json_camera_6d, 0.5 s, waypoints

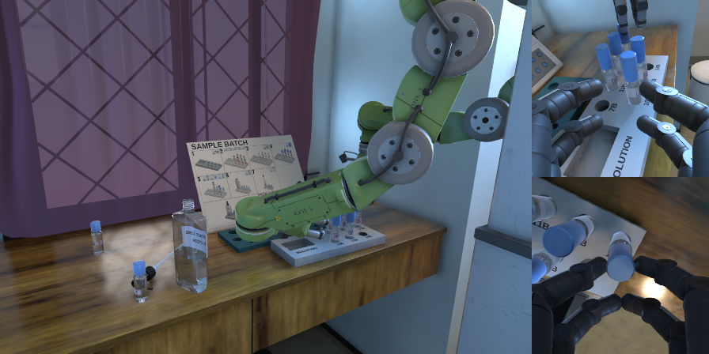R 301 73 1098, -1 96 26, 57 -21 80, 21, tips 18 -18 146, 18 19 146, -18 8 142, -18 -6 142. L 124 109 931, 58 10 81, 73 37 -57, 31, tips 18 24 146, 18 -23 146, -18 -24 146, -18 24 146. Base. Camera 1206, 1 -97 -25
{"right": {"position": [0.301, 0.073, 1.098], "rotation": [-0.822, -0.161, 0.546, 0.569, -0.209, 0.795], "gripper": 0.021, "thumb": [0.018, -0.018, 0.146], "index": [0.018, 0.019, 0.146], "middle": [-0.018, 0.008, 0.142], "ring": [-0.018, -0.006, 0.142]}, "left": {"position": [0.124, 0.109, 0.931], "rotation": [0.358, -0.923, -0.142, 0.733, 0.372, -0.569], "gripper": 0.031, "thumb": [0.018, 0.024, 0.146], "index": [0.018, -0.023, 0.146], "middle": [-0.018, -0.024, 0.146], "ring": [-0.018, 0.024, 0.146]}, "base": [0.000, 0.000, 0.000]}

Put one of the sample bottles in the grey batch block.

{"right": {"position": [0.300, 0.053, 1.094], "rotation": [-0.822, -0.160, 0.546, 0.569, -0.209, 0.795], "gripper": 0.045, "thumb": [0.018, -0.030, 0.146], "index": [0.018, 0.030, 0.146], "middle": [-0.018, 0.028, 0.145], "ring": [-0.018, -0.029, 0.146]}, "left": {"position": [-0.006, 0.057, 0.937], "rotation": [0.827, -0.562, 0.036, 0.452, 0.624, -0.638], "gripper": 0.038, "thumb": [0.018, 0.027, 0.147], "index": [0.018, -0.027, 0.147], "middle": [-0.018, -0.027, 0.146], "ring": [-0.018, 0.027, 0.146]}, "base": [0.000, 0.000, 0.000]}
